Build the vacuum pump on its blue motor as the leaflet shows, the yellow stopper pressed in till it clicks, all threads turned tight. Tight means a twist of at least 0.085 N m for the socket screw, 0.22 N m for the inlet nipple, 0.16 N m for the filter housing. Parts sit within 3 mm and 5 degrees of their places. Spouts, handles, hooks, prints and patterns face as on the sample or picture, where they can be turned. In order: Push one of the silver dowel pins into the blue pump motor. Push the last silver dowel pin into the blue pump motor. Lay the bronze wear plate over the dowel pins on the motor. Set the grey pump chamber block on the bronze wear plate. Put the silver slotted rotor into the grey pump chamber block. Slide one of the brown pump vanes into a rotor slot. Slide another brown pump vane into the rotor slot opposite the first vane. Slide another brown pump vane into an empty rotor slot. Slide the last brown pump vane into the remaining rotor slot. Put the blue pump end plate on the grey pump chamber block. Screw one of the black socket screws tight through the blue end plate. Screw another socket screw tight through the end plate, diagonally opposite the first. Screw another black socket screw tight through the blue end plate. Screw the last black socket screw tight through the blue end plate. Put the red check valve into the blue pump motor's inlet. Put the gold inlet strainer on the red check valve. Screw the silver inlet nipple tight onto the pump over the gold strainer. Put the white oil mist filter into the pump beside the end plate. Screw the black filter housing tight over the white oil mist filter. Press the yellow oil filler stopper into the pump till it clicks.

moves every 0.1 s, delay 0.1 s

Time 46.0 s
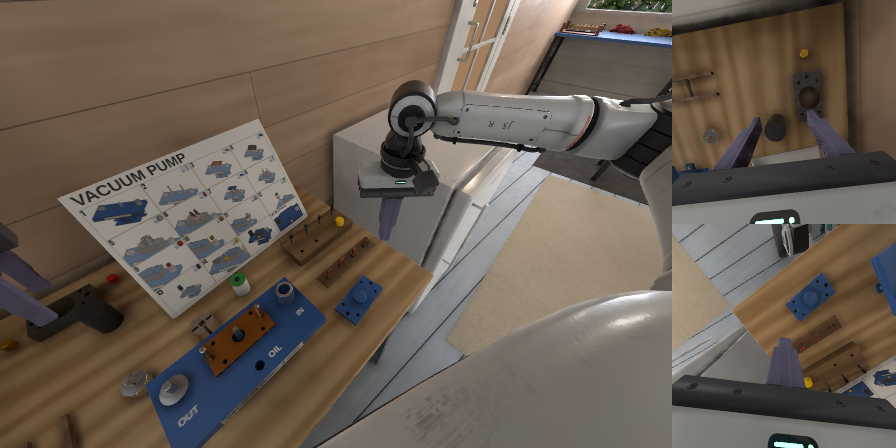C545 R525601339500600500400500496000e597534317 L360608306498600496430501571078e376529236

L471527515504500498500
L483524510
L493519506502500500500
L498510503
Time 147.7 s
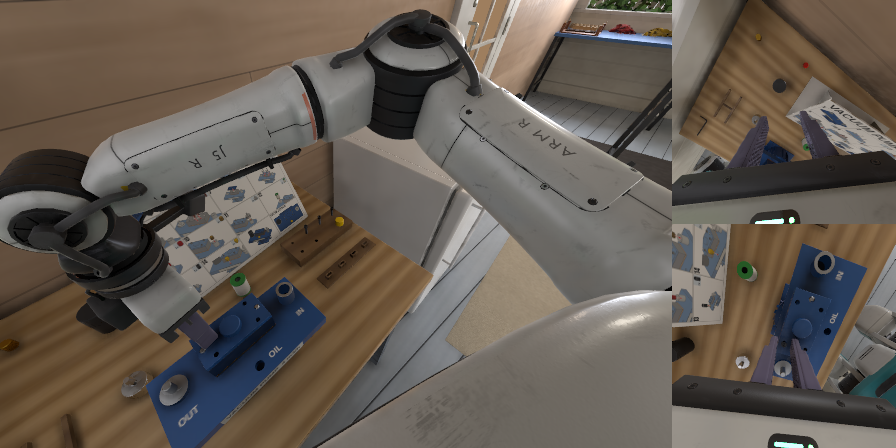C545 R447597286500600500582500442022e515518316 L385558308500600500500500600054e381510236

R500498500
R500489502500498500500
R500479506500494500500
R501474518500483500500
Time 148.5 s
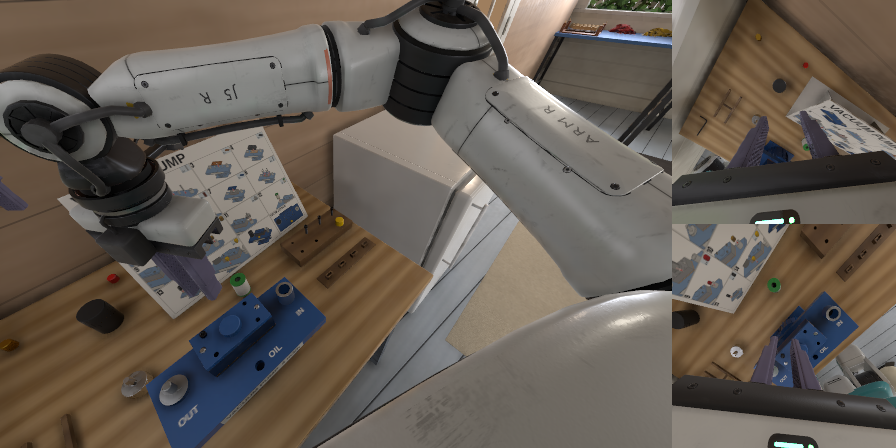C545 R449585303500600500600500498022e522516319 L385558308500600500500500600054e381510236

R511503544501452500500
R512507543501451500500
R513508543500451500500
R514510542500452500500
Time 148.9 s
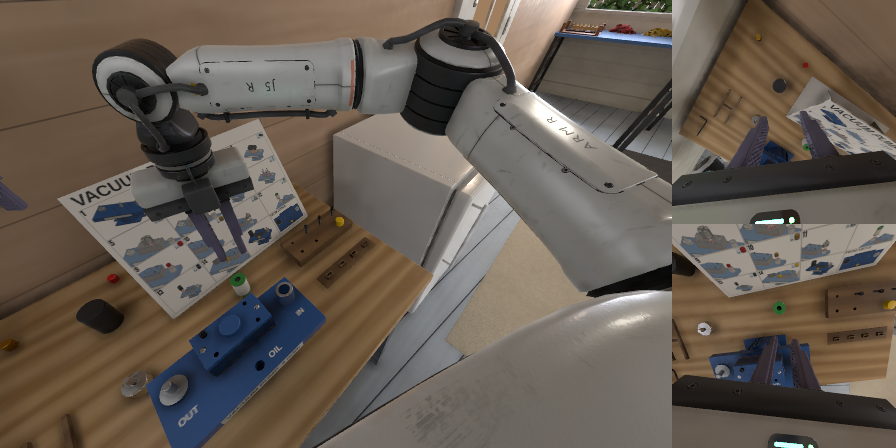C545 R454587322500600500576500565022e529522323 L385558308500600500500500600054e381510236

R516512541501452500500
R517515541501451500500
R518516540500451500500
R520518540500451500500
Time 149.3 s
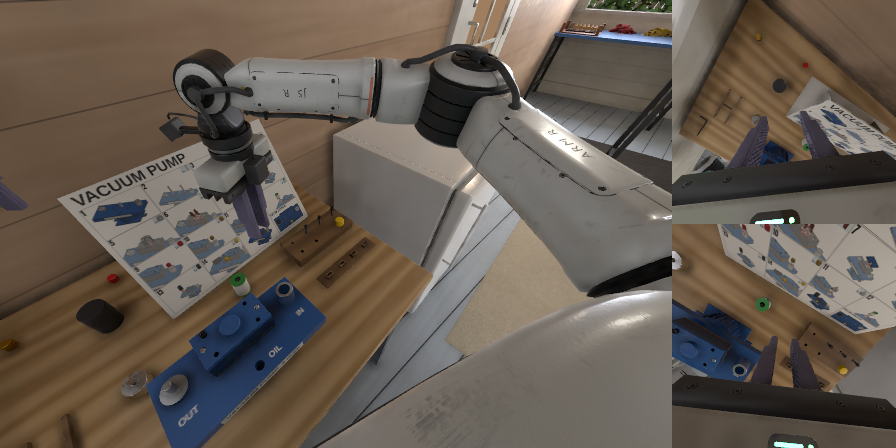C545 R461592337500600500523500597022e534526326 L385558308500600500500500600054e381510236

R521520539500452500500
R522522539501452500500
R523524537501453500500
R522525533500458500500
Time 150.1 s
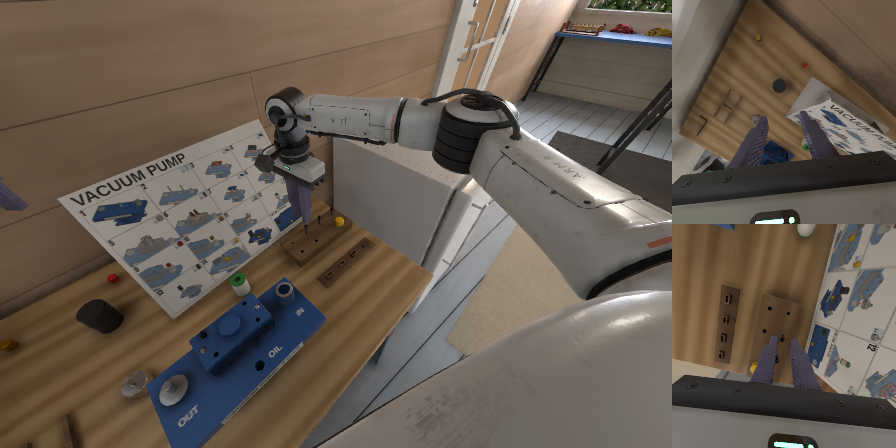C545 R477611364500600500420500560022e543537328 L385558308500600500500500600054e381510236

hold
hold
hold
hold
R501508499
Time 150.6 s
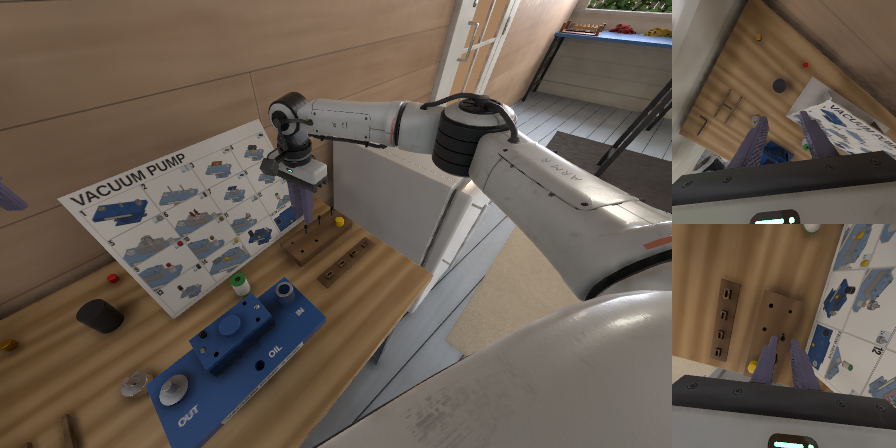C545 R478612365500600500419500558022e544539328 L385558308500600500500500600054e381510236

R502515498
R503517499
R502512500
R500507500
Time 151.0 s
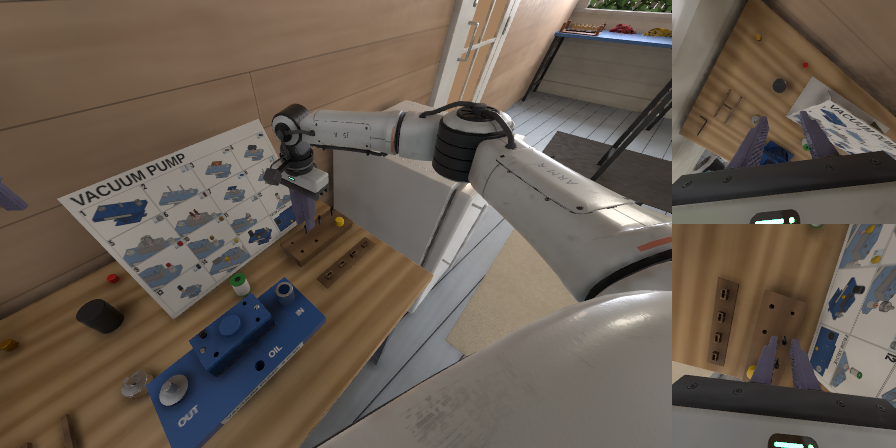C545 R479618364500600500419500558022e544542328 L385558308500600500500500600054e381510236

hold
hold
hold
R500500500500499500478
hold
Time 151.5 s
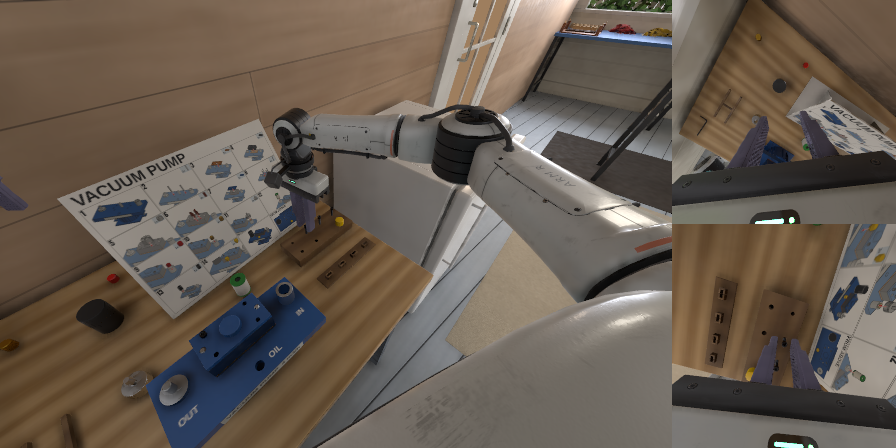C545 R479619364500600500418500558022e544542328 L385558308500600500500500600054e381510236

hold
hold
hold
hold
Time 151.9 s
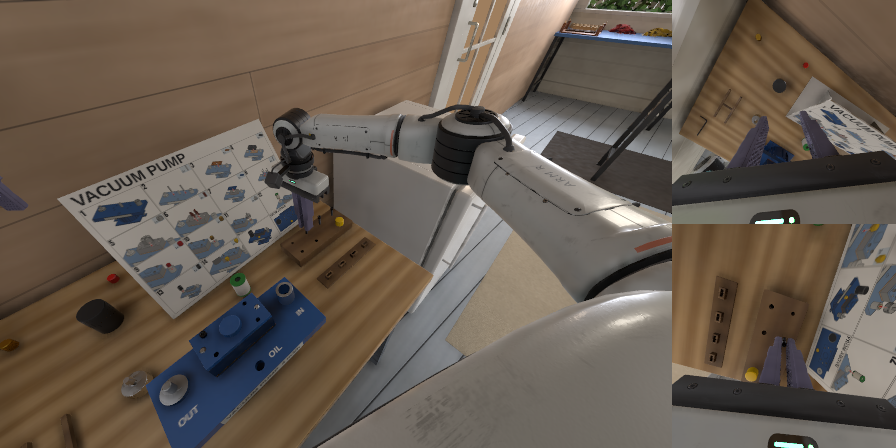C545 R479619364500600500418500557008e544542328 L385558308500600500500500600054e381510236

R500495500
R500486500
R500477499
R500473498500499500500
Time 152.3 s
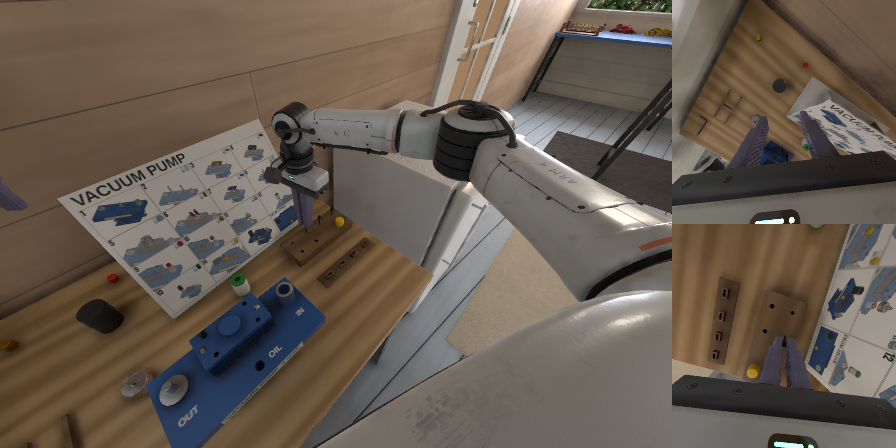C545 R479615364500600500418500557008e544541328 L385558308500600500500500600054e381510236

R499469493500494500500
R498464485500487499500
R496462474500479499500
R494464465500471500500e508478499
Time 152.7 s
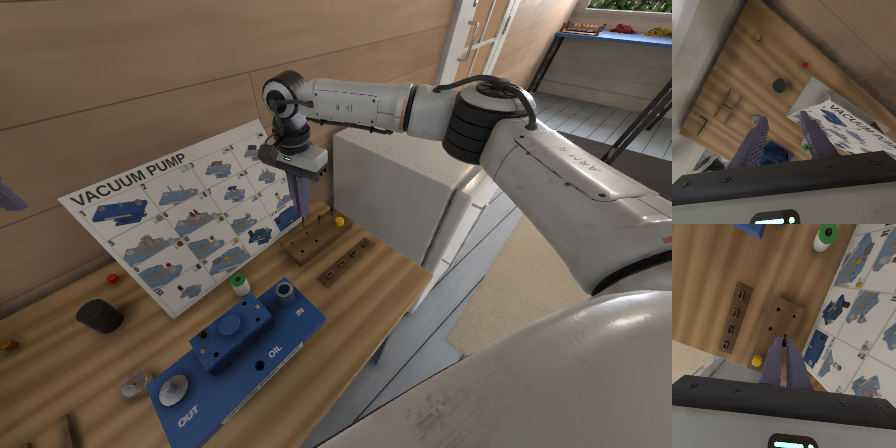C545 R478599357500600501409500541008e547532329 L385558308500600500500500600054e381510236

R493469458499465500500e505481499
R492474453499462499500
R492479451499459499500
R492483449499457499500
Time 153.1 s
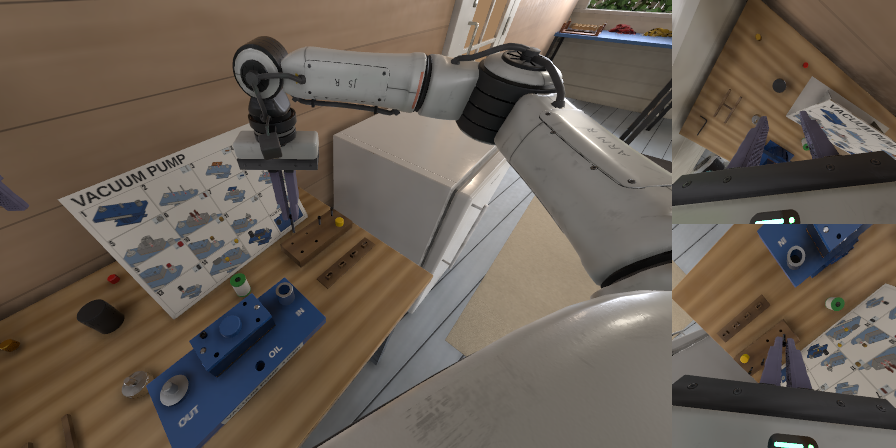C545 R474587338500600501401500485007e548526328 L385559309500600500500500600054e381510236

R491486448499457500500
R491489447499457500500
R492492447499456499500
R491494447499455499500
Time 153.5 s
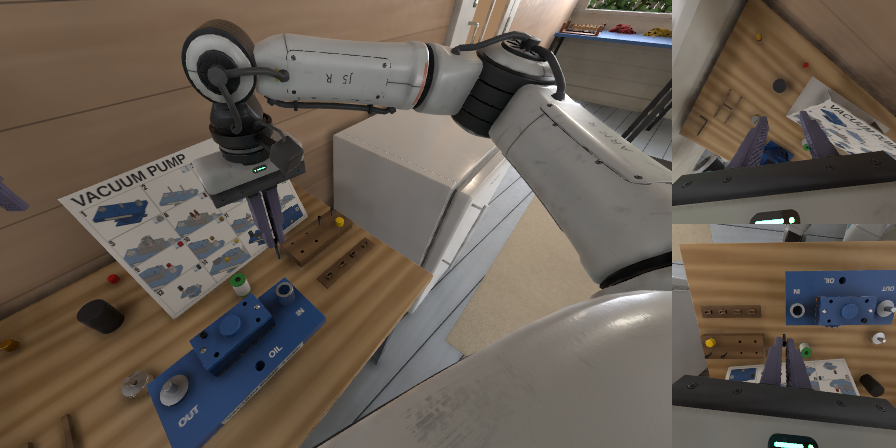C545 R470582315500600501431501428007e544524327 L385559308500600500500500600054e381510236

R491498450499458500500
R493502454499462500500
R495505463499469500500
R496508476500480500500e488502497
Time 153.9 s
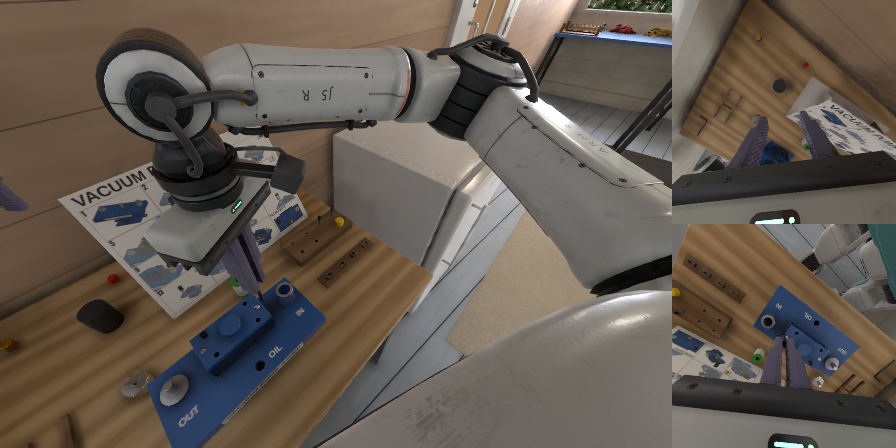C545 R467582297500600501477501403007e537524326 L385559308500600500500500600054e381510236

R497507487500489500500e493501498
R499504495e497500499
hold
hold
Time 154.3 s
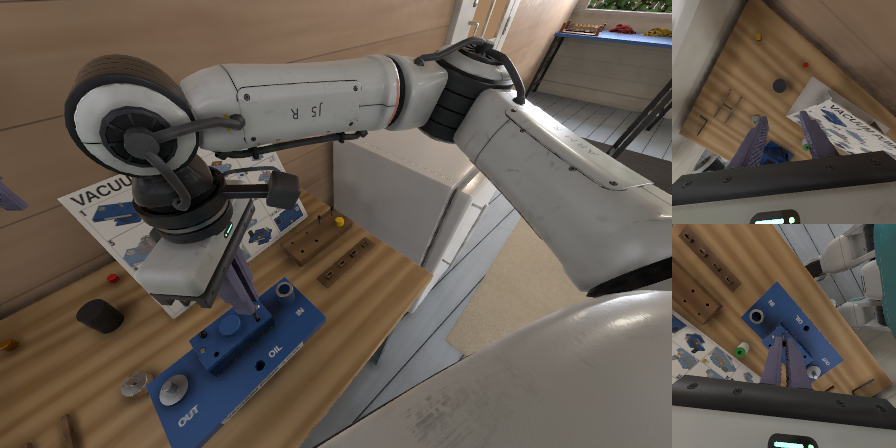C545 R466584292500600501491501400007e533524325 L385558308500600500500500600054e381510236

hold
R500501501
R500503501
R500505500
R500505500
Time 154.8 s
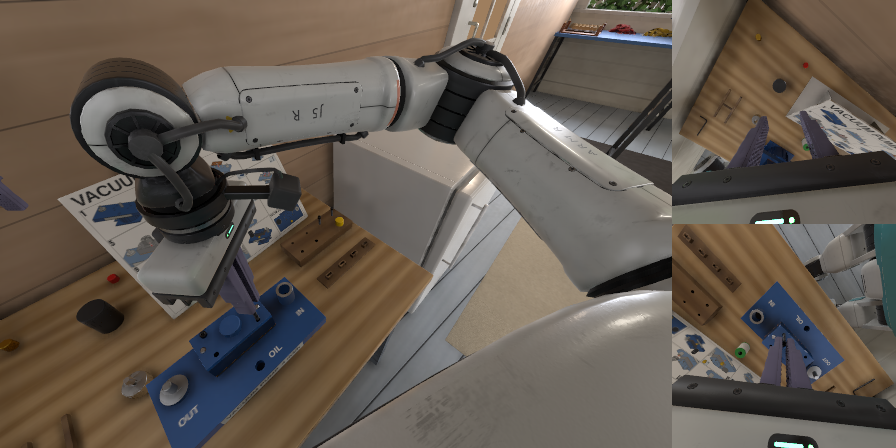C545 R466585292500600500491500400007e533525325 L385558308500600500500500600054e381510236

R500505500
R500505500
R500505500
R500505500
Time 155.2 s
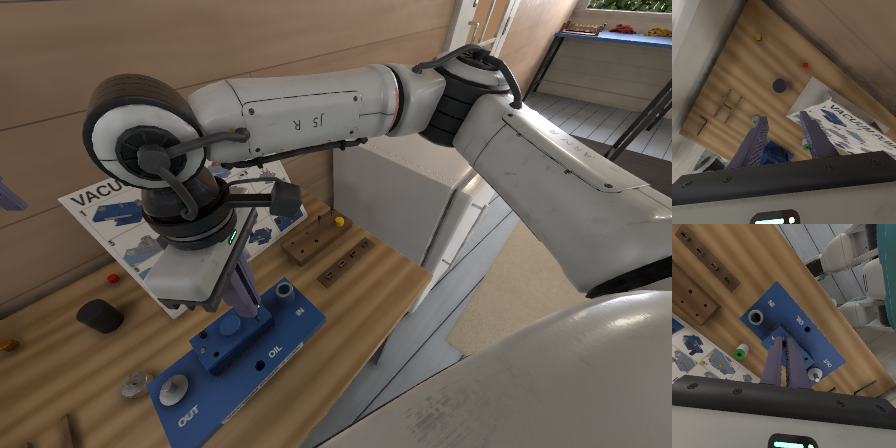C545 R466587292500600501491501400007e533526325 L385558308500600500500500600054e381510236

R500505500
R500505500
R500505500
R500505500
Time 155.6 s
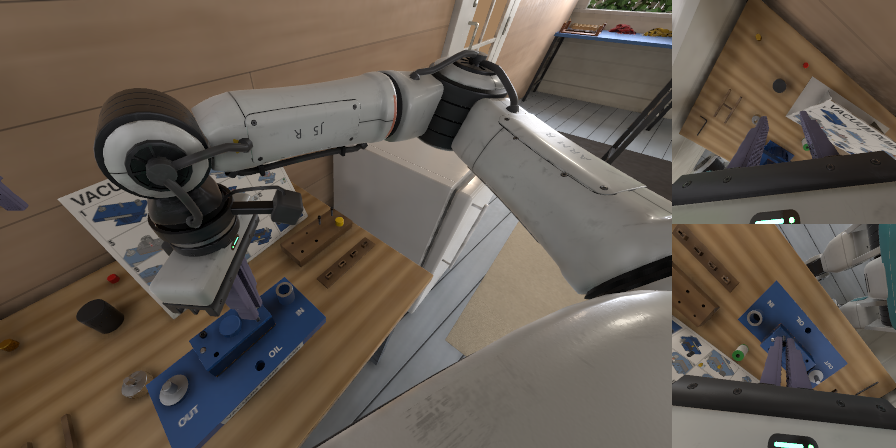C545 R466589292500600500491501400007e533527326 L385558308500600500500500600054e381510236

R500505500
R500505500
R500505500
R500506500
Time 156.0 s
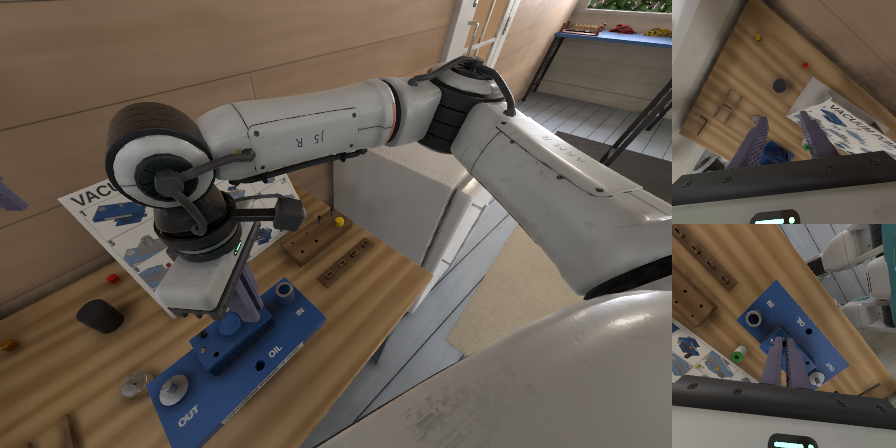C545 R466592292500600501491501400007e533528326 L385558308500600500500500600054e381510236

R500506500
R500505500
R500505500
R500505500
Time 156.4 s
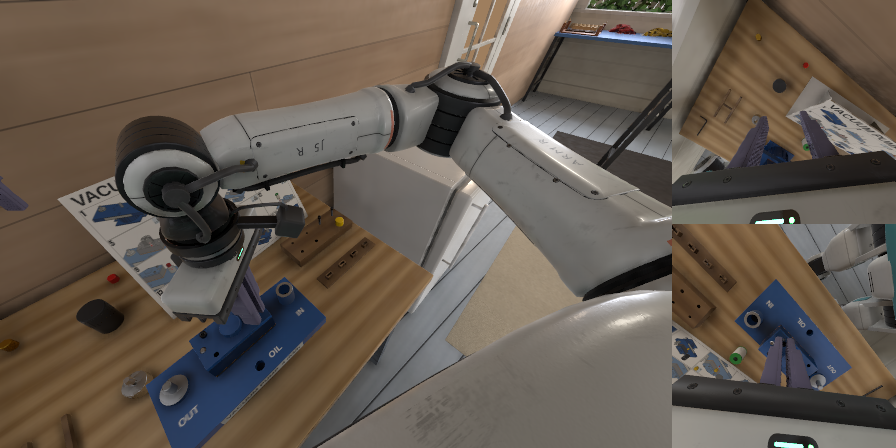C545 R466594292500600501491501400007e533529326 L385558308500600500500500600054e381510236

R500505500
R500505500
R500505500
R500505500
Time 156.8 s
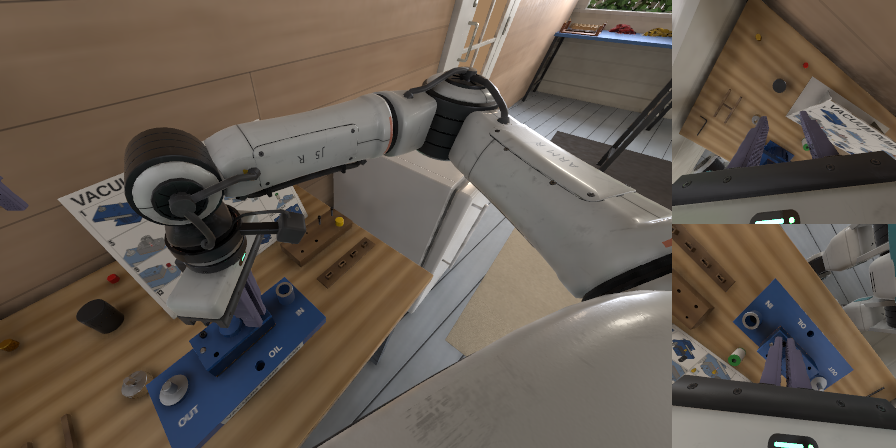C545 R466596292500600501491501400007e533531326 L385558308500600500500500600054e381510236

R500500500
hold
hold
hold
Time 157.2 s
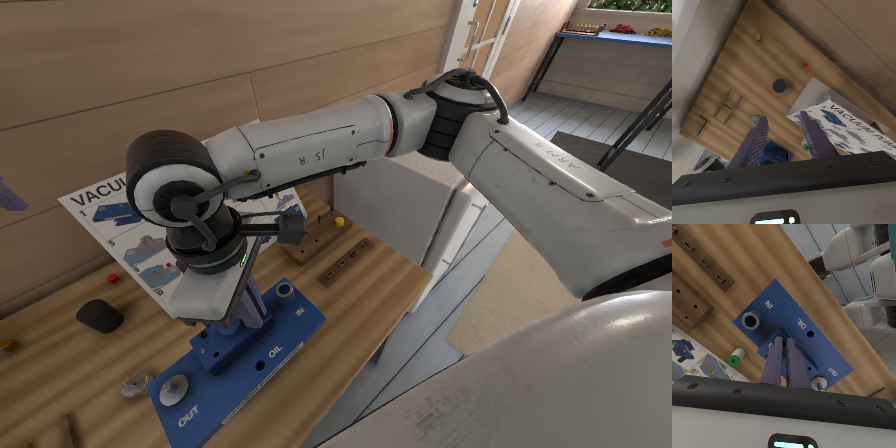C545 R466596292500600500491501400007e533531326 L385559308500600500500500600054e381510236

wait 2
R500500501500504500500
R500500501500523500500
R500500501500544500500
R500500500500553500500
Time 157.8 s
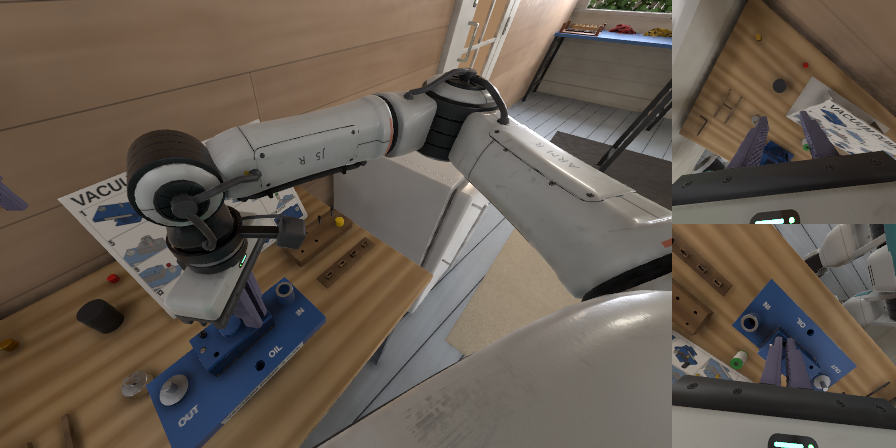C545 R466596292500600500468500405007e533531326 L385558308500600500500500600054e381510236

R500500500500555501500
R500500500500555501500
R500500500500555500500
R499500500500556500500
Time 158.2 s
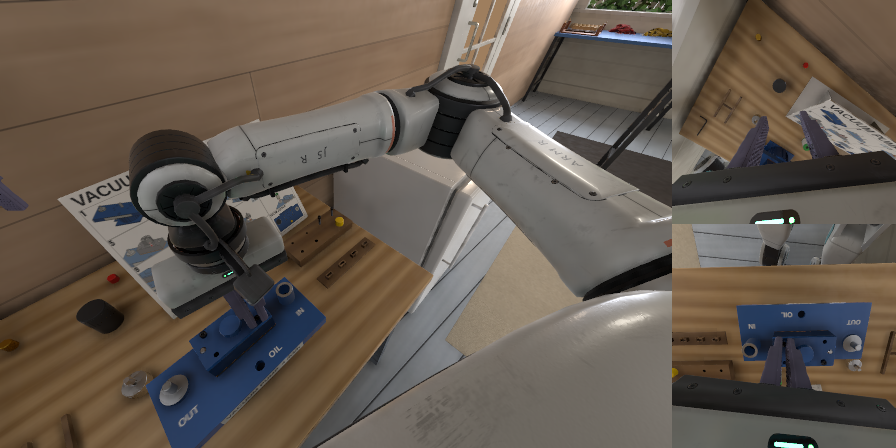C545 R467596292500600500409500459007e534530326 L385558308500600500500500600054e381510236

R499500500500556500500e499493499
R499500500500555500500
R499500500500555501500
R499500500500556501500
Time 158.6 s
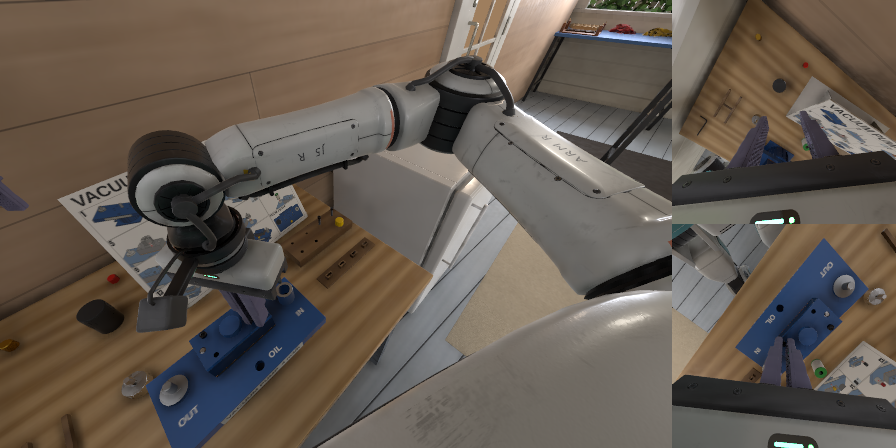C545 R467596292500600500408500540007e534527326 L385559308500600500500500600054e381510236

R499500500500556500500
R499500500500555500500
R499500500500555501500
R499500500500556501500e499492498
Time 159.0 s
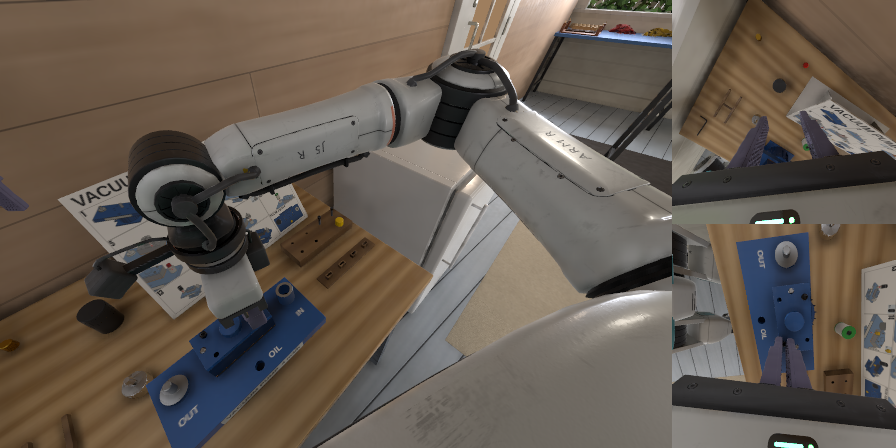C545 R467596292500600500468500595007e534526326 L385559308500600500500500600054e381510236

R499500501500556500500
R499500501500555500500
R499500501501555500500
R499500501501556500500
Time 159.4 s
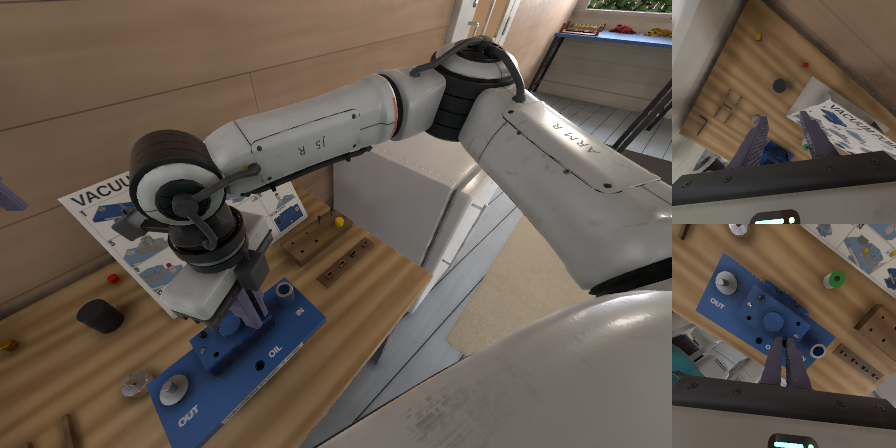C545 R467596292500600500548500588007e534523325 L385558308500600500500500600054e381510236

R499500501501556500500
R499500501501556501500
R499500501501555501500
R499500501500555500500e499489497
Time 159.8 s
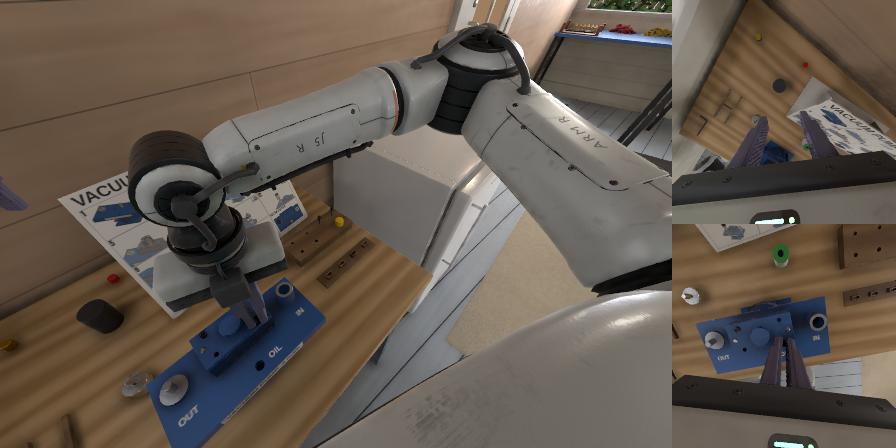C545 R467596292500600500594500533007e534521325 L385558308500600500500500600054e381510236

R499500501500556500500
R499500501500556500500
R499500501500552500500
R499500501501532500500
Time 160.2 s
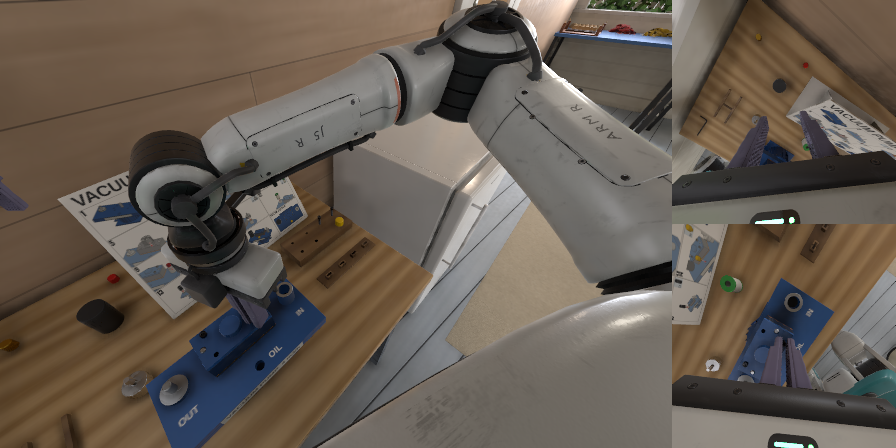C545 R466596292500600499583500444007e533516324 L385558308500600500500500600054e381510236

R500500501501512500500
hold
hold
R499500501500499500510
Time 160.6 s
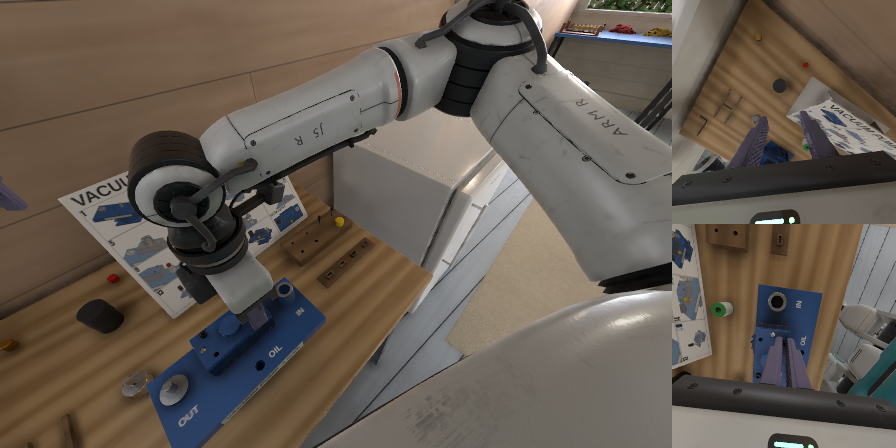C545 R467596292500600500570500429007e533515323 L385558308500600500500500600054e381510236

hold
hold
hold
hold
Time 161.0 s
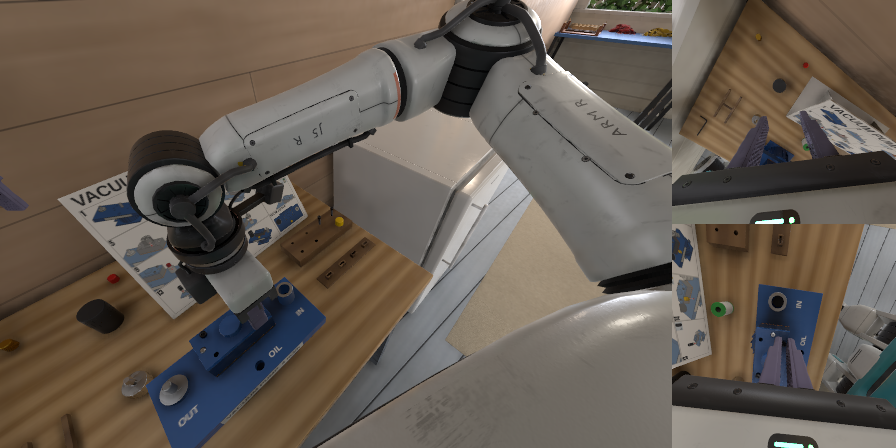C545 R466596292500600500571500429017e533515323 L385558308500600500500500600054e381510236

hold
R501500500500496500500
R501500500500476500500
R500500500500454500500
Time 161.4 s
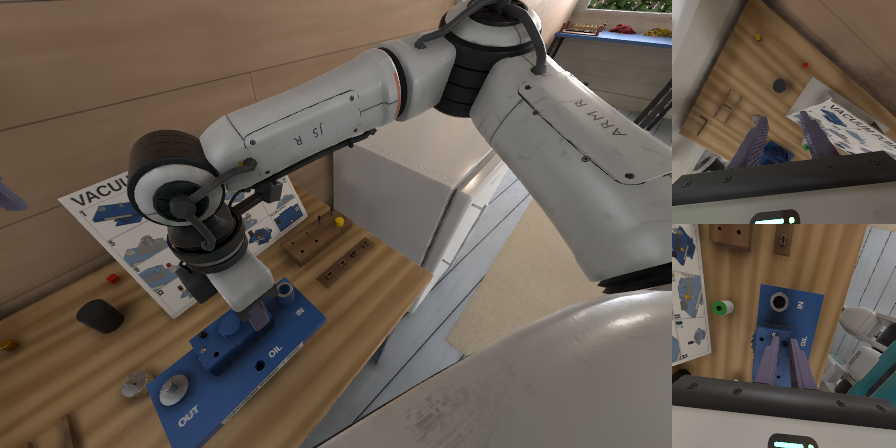C545 R466596292500600500581500441017e534516323 L385558308500600500500500600054e381510236

R500500499500444500500
R500500500500442500500
R500501500500442500500
R500501500500442500500
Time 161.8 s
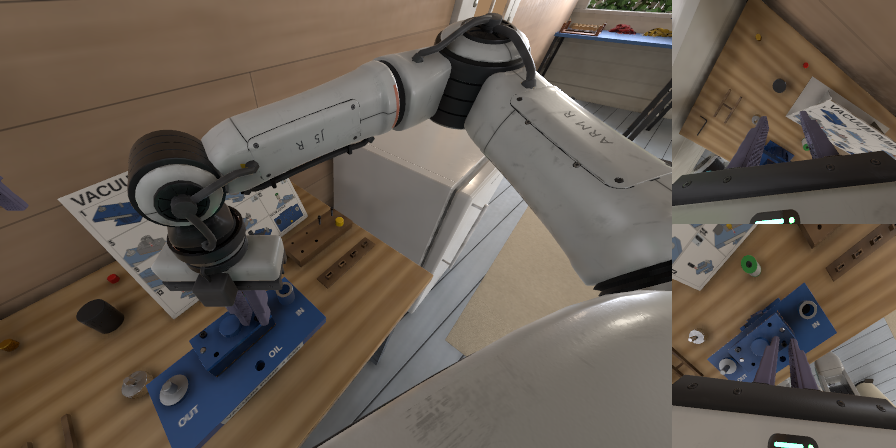C545 R466597292500600500598500522017e534520325 L385558308500600500500500600054e381510236

R500500500500442500500
R500500500500442500500
R500500500500442500500
R500500500500442500500
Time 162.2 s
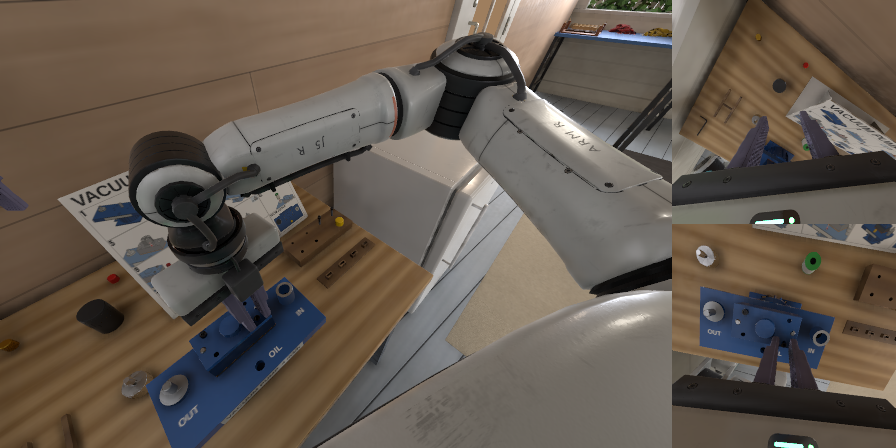C545 R466597292500600500546500589017e534524325 L385558308500600500500500600054e381510236

R500500500500442500500e501503501
R500500500500441500500
R500500500500441500500
R500500500500442500500
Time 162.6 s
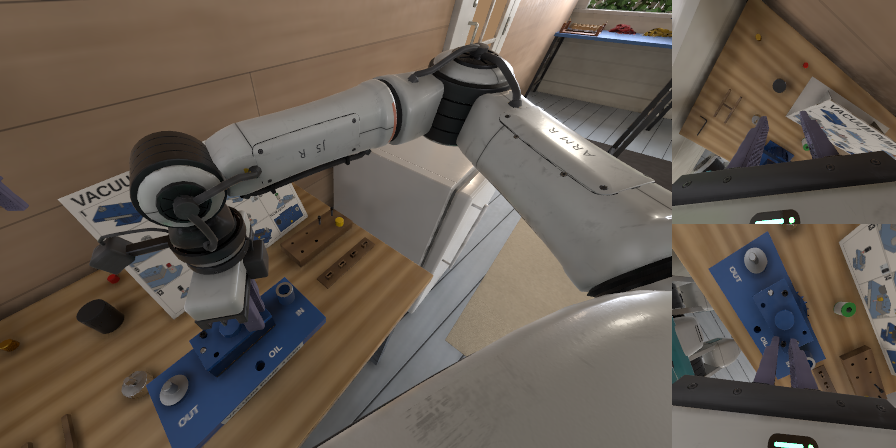C545 R466597292500600500462500592017e534526326 L385559308500600500500500600054e381510236

R500500500500442500500
R501500500500442500500
R500500500500442500500
R500500500500442500500
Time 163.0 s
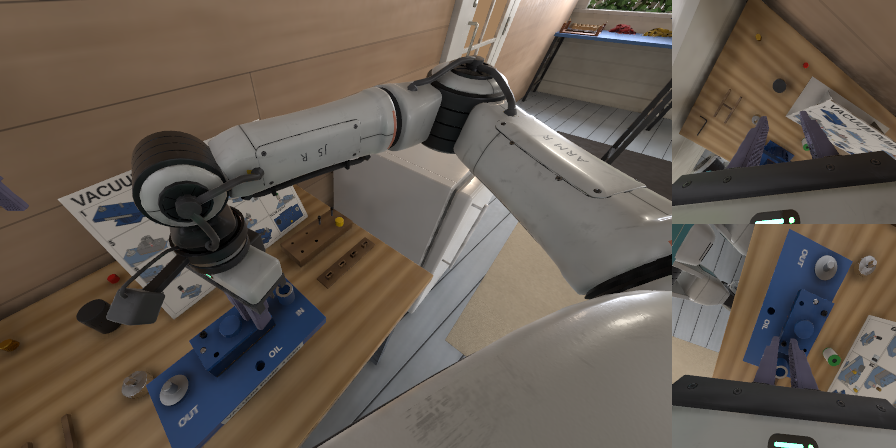C545 R467597292500600500405500530017e534529326 L385559308500600500500500600054e381510236

R500501499500442499500
R500500500500442499500
R500500500500442500500e500501500
R500500500500441500500
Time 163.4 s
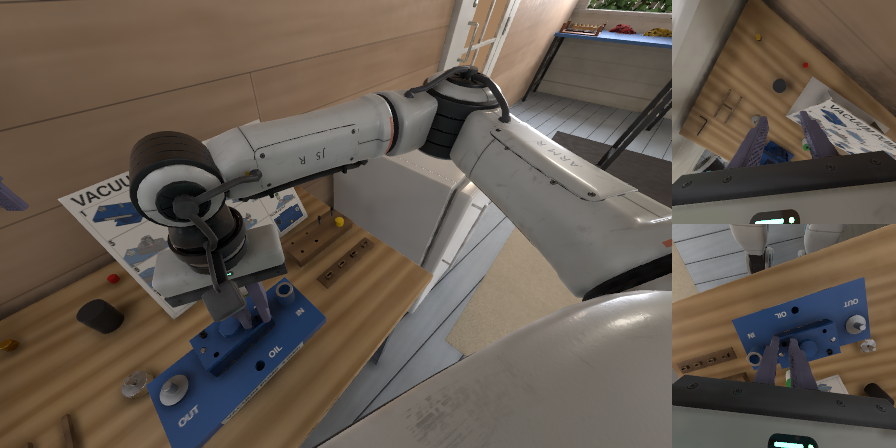C545 R467597292500600500415500447017e534530326 L385559308500600500500500600054e381510236

R500500500500441500500
R500500500500446500500
R500500500500466500500
hold
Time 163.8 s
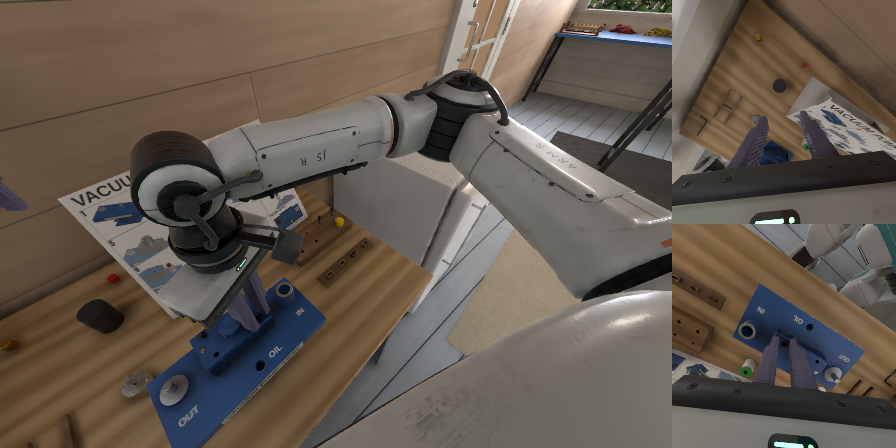C545 R467597292500600500472500404017e534531326 L385559308500600500500500600054e381510236

R500500500
hold
R500500500500500500483
hold
R500500500
hold
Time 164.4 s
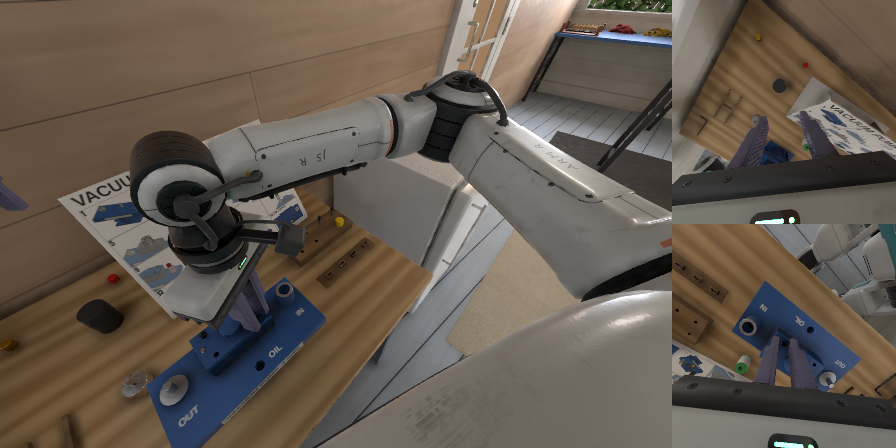C545 R466597292500600500474500403008e533531326 L385559308500600500500500600054e381510236

hold
hold
R500500500500504500500
R500500500500524500500
R500500500500546500500
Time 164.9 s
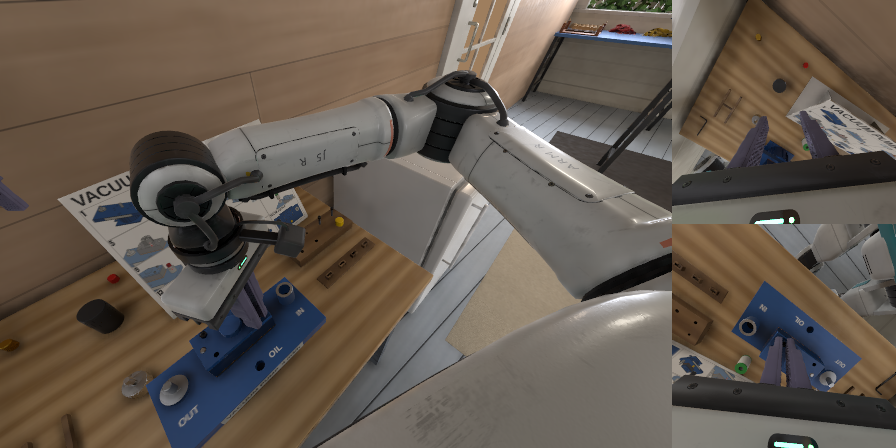C545 R467597292500600500467500405007e534531326 L385559308500600500500500600054e381510236

R500500500500556500500
R500500500500558500500e502492500
R500500500500558500500
R500500500500558500500
